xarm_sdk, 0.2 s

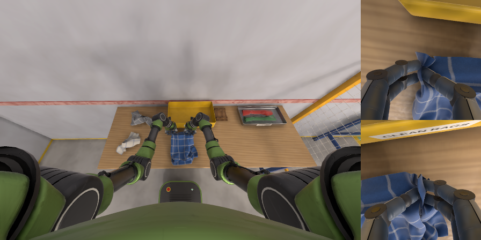R 541 -82 64, -1 -1 -100, -3 -100 1, 0, tips 0 -7 141, 12 8 144, -12 7 144. L 542 76 64, 0 2 -100, 3 -100 -2, 0, tips 0 6 142, 12 -8 144, -12 -8 144. Base. Head 0 58. Camera 103 0 978, 53 0 -85, 0 -100 0
right.set_servo_cartesian([541.4, -82.0, 64.2, 179.3, 0.3, -1.8])
right.set_gripper_position(0)
right.move_thumb(0.0, -7.1, 141.3)
right.move_index(11.5, 8.1, 144.0)
right.move_middle(-11.5, 7.0, 143.6)
left.set_servo_cartesian([541.6, 76.0, 64.5, -179.1, 0.1, 1.8])
left.set_gripper_position(0)
left.move_thumb(0.0, 6.2, 141.7)
left.move_index(11.5, -8.3, 144.0)
left.move_middle(-11.5, -8.3, 144.0)
base.move(0.0, 0.0, 0.0)
head.move(0.0, 58.1)

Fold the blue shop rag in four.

right.set_servo_cartesian([569.8, -82.1, 33.1, 179.1, 0.0, -2.0])
right.move_thumb(0.0, 13.6, 129.2)
right.move_index(11.5, -8.0, 136.1)
right.move_middle(-11.5, -8.7, 135.6)
left.set_servo_cartesian([570.0, 77.9, 33.5, -179.0, -0.2, 1.9])
left.move_thumb(0.0, -14.4, 129.1)
left.move_index(11.5, 9.3, 135.1)
left.move_middle(-11.5, 9.4, 135.1)
base.move(0.0, -0.1, 0.0)
